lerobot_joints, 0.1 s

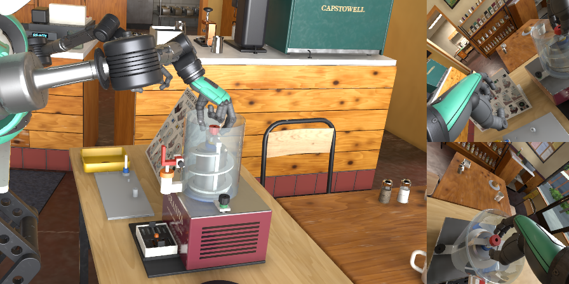R joints 109 19 -103 88 -111 86 -84, 558 -37 343, 0 -1 -100, 90 -44 0, 35, tips 15 21 124, 24 72 125, 6 71 126, -10 40 61, -22 40 55. L joints 47 65 -32 133 50 -86 52, 453 222 360, 13 -1 -99, -99 0 -13, 30, tips 16 -16 107, 16 -78 107, 6 -43 75, -10 -40 66, -21 -39 60. Torso joints 333. Base. Camera 117 -1238 790, 32 88 -36, 95 -32 8
{"right_j1.pos": 108.7, "right_j2.pos": 19.0, "right_j3.pos": -103.1, "right_j4.pos": 87.7, "right_j5.pos": -111.5, "right_j6.pos": 86.2, "right_j7.pos": -84.4, "right_grip.pos": 37, "right_thumb_x.pos": 14.7, "right_thumb_y.pos": 21.4, "right_thumb_z.pos": 124.4, "right_index_x.pos": 23.5, "right_index_y.pos": 72.2, "right_index_z.pos": 125.3, "right_middle_x.pos": 6.3, "right_middle_y.pos": 71.0, "right_middle_z.pos": 125.6, "right_ring_x.pos": -10.2, "right_ring_y.pos": 40.2, "right_ring_z.pos": 61.0, "right_little_x.pos": -21.6, "right_little_y.pos": 39.9, "right_little_z.pos": 54.6, "left_j1.pos": 46.8, "left_j2.pos": 64.9, "left_j3.pos": -32.0, "left_j4.pos": 132.6, "left_j5.pos": 50.4, "left_j6.pos": -85.8, "left_j7.pos": 51.6, "left_grip.pos": 31, "left_thumb_x.pos": 15.8, "left_thumb_y.pos": -16.0, "left_thumb_z.pos": 106.9, "left_index_x.pos": 15.9, "left_index_y.pos": -78.2, "left_index_z.pos": 107.2, "left_middle_x.pos": 6.5, "left_middle_y.pos": -43.5, "left_middle_z.pos": 74.5, "left_ring_x.pos": -9.8, "left_ring_y.pos": -40.0, "left_ring_z.pos": 66.2, "left_little_x.pos": -21.1, "left_little_y.pos": -39.2, "left_little_z.pos": 59.7, "t1.pos": 333.1, "forward.pos": 0.0, "left.pos": 0.0, "turn_left.pos": 0.0}

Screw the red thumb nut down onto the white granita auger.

{"right_j1.pos": 107.7, "right_j2.pos": 28.5, "right_j3.pos": -101.6, "right_j4.pos": 94.5, "right_j5.pos": -111.7, "right_j6.pos": 69.9, "right_j7.pos": -109.3, "right_grip.pos": 35, "right_thumb_x.pos": 15.1, "right_thumb_y.pos": 21.7, "right_thumb_z.pos": 124.4, "right_index_x.pos": 24.0, "right_index_y.pos": 71.5, "right_index_z.pos": 125.9, "right_middle_x.pos": 6.3, "right_middle_y.pos": 71.1, "right_middle_z.pos": 125.6, "right_ring_x.pos": -10.2, "right_ring_y.pos": 40.2, "right_ring_z.pos": 63.0, "right_little_x.pos": -21.1, "right_little_y.pos": 39.6, "right_little_z.pos": 58.5, "left_j1.pos": 46.8, "left_j2.pos": 64.9, "left_j3.pos": -32.0, "left_j4.pos": 132.6, "left_j5.pos": 50.3, "left_j6.pos": -85.8, "left_j7.pos": 51.6, "left_grip.pos": 32, "left_thumb_x.pos": 15.7, "left_thumb_y.pos": -15.7, "left_thumb_z.pos": 106.7, "left_index_x.pos": 15.8, "left_index_y.pos": -78.0, "left_index_z.pos": 107.2, "left_middle_x.pos": 6.5, "left_middle_y.pos": -43.5, "left_middle_z.pos": 73.9, "left_ring_x.pos": -9.8, "left_ring_y.pos": -40.0, "left_ring_z.pos": 66.2, "left_little_x.pos": -20.9, "left_little_y.pos": -39.1, "left_little_z.pos": 59.5, "t1.pos": 333.1, "forward.pos": 0.0, "left.pos": 0.1, "turn_left.pos": 0.0}
